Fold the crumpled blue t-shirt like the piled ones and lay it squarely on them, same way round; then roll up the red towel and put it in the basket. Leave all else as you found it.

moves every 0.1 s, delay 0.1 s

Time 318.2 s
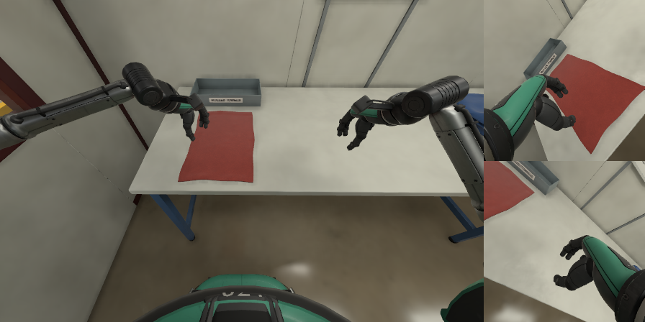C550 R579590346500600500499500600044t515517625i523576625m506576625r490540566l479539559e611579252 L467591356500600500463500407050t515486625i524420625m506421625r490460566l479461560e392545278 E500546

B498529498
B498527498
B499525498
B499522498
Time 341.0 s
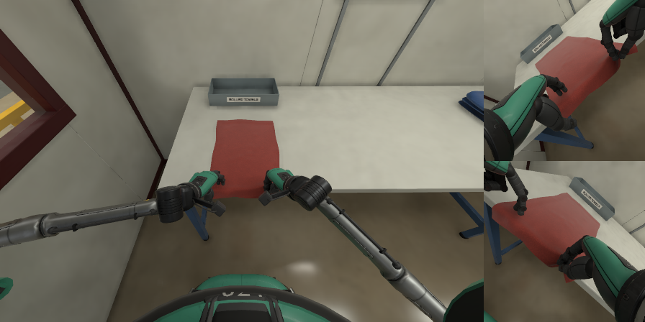C550 R524631325487599506474491596000t514543624i523552626m505557624r490543556l478542551e593597236 L480630322515598515475519405063t515492625i524414625m506415625r490460566l479461559e389567261 E500546

L500502497509500498500
L500502497509500497500
L500502497509500497500
L499503497508500498500
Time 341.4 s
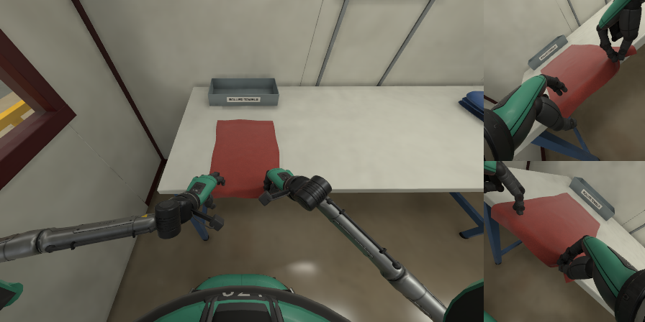C550 R524631325487599506474491596000t514543624i523552626m505557624r490543556l478542551e593597236 L481630321518594528476532408063t515492625i524414625m506414625r490460566l479461559e388569257 E500546

L499503497508500498500
L500504498509500498500
L500504499509500497500
L501504499509500497500
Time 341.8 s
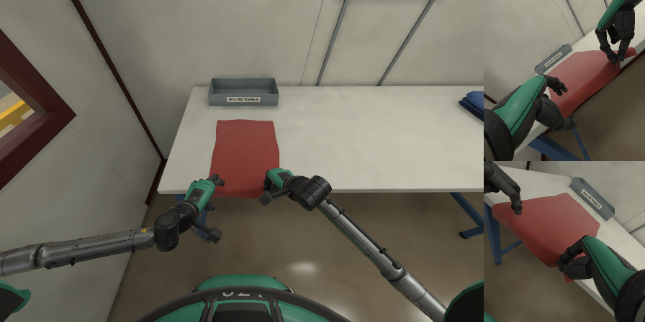C550 R524631325487599506474491596000t514543624i523552626m505557624r490543556l478542551e593597236 L480632321521589540477544413063t515492625i524414625m506414625r490460566l479461559e388571253 E500546

L500505499509500498500
L500505500509500498500
L500505500509500498500
L501504499508500498500
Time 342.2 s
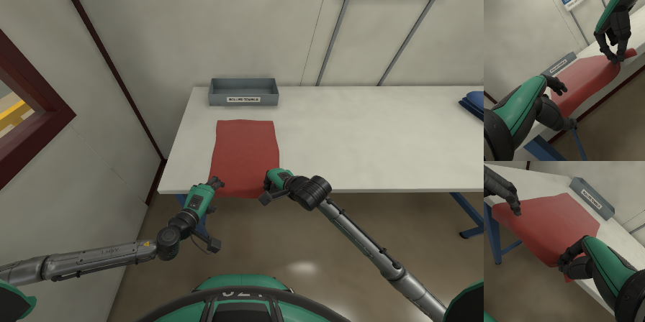C550 R524632325487599506474491596000t514543624i523552626m505557624r490543556l478542551e593597236 L481633321524582551479556420063t515492625i524414625m506414625r490460566l479461559e389575250 E500546

L501503499507500498500
L500503499505500498500
L500502500503500499500e502501502
hold
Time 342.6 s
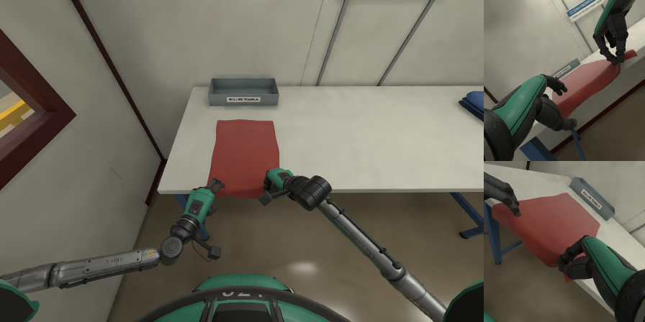C550 R524631325487599506474491596000t514543624i523552626m505557624r490543556l478542551e593597236 L481634321527576560481565426063t515492625i524414625m506414625r490460566l479461559e390577248 E500546

hold
hold
hold
L500500500501500499500t500507500i500493500m500493500
L500501500502500499500m500492500
